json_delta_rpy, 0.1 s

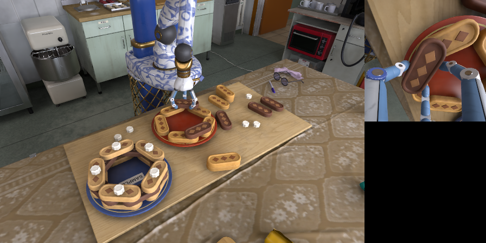R 344 -92 73, 2 -1 -100, 76 -65 2, 65, tips 0 -43 147, 33 19 146, -34 20 146. Base. Camera 1100 -638 706, -64 45 -62, 58 81 -1

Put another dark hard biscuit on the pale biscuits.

{"arm": {"position": {"x": 0.0, "y": -0.1, "z": -0.7}, "grip": 0.35}}
